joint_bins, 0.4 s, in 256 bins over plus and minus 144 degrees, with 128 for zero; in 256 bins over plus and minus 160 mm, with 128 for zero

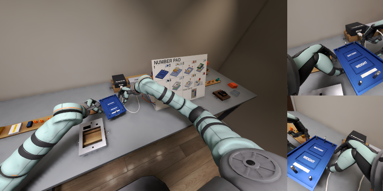R joints 50 44 -30 102 78 -74 68, 569 -100 56, -10 49 -87, 98 20 0, 29, tips 11 11 104, 12 68 105, 5 37 63. L joints 51 29 -38 112 51 -96 113, 546 18 57, 11 -51 -85, -98 -21 0, 25, tips 12 -13 105, 13 -65 106, 5 -36 63. Torso joints 189. Base. Camera 177 -37 489, 62 -33 -71, -40 -91 8

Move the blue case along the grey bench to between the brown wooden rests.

125 128 127 140 122 121 144 88 128 128 128 129 127 128 128 128 128 125 133 130 135 133 128 125 80 128 128 128 128 128 128 128 128 128 128 128 128 128
